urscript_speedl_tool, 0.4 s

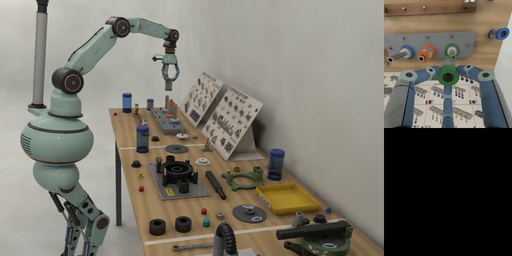R -117 394 2198, -1 100 -1, 28 2 96, 38, tips 0 -26 146, 24 14 146, -23 13 146. Base. Camera 641, 2 30 95, 100 -5 0

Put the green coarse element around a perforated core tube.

speedl(in_tool([0.015, 0.019, 0.058, -0.02, 0.00, -0.06]), a=5)
rq_move(214)
set_thumb([0.000, 0.000, 0.000])
set_index([0.002, -0.002, 0.002])
set_middle([0.001, -0.003, -0.002])
set_base([0.000, 0.001, 0.000])
